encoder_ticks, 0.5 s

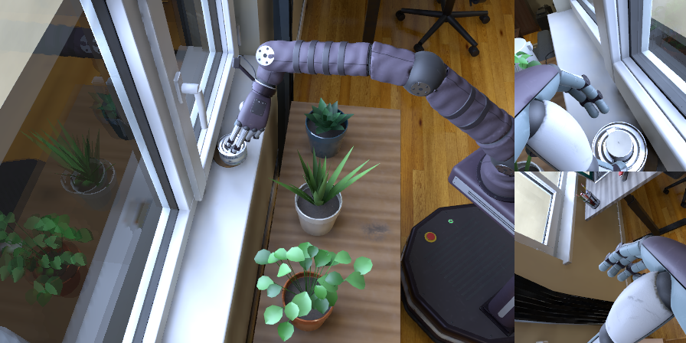R joints 43 -38 59 133 39 12 73, 491 -73 500, 62 73 -28, 60 -68 -43, 114, tips 15 -24 137, 21 109 141, 4 109 141, -13 110 136, -28 111 118. L joints 20 33 -24 55 134 -68 -65, 569 709 340, 30 29 -91, 69 -73 0, 63, tips 15 -4 140, 24 -80 141, 6 -84 141, -9 -32 69, -23 -32 62. Torso joints 542. Camera -222 1133 1437, 49 -30 -82, -59 -81 -5
2533,1621,2725,3560,2487,2189,2877,114,15,-24,137,21,109,141,4,109,141,-13,110,136,-28,111,118,2274,2425,1780,2669,3574,1280,1311,63,15,-4,140,24,-80,141,6,-84,141,-9,-32,69,-23,-32,62,542

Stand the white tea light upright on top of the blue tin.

2536,1621,2727,3560,2487,2189,2877,114,15,-24,137,21,109,141,4,109,141,-13,110,136,-28,111,118,2145,2203,1778,2930,3418,1284,1462,69,15,0,140,24,-83,141,7,-85,141,-9,-32,70,-22,-32,62,542
